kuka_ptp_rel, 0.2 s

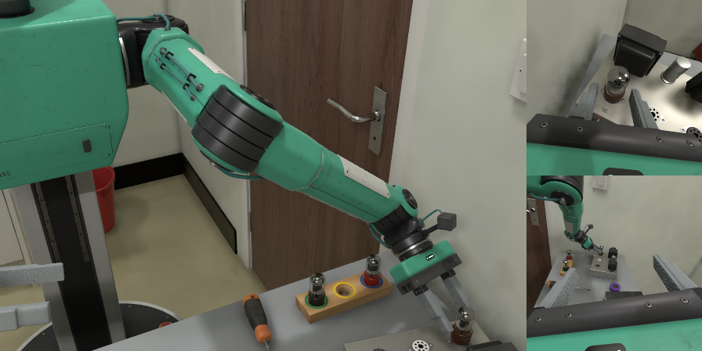R joints 37 27 -26 111 96 -54 123, 581 -34 346, 20 98 -7, 92 -16 36, 110. L joints 95 -3 129 100 -25 -67 58, 634 555 86, 81 12 -57, 14 -99 0, 46. Torso joints 619. Camera 1080 0 768, -77 35 -53, 42 91 -1

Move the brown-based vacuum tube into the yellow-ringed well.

R: PTP_REL {A1 -0.67, A2 -0.01, A3 0.00, A4 -0.05, A5 0.07, A6 0.14, A7 -0.75}
L: PTP_REL {A1 -1.45, A2 0.29, A3 0.24, A4 -2.34, A5 0.85, A6 1.16, A7 0.36}
SET_torso({t1 5.8})
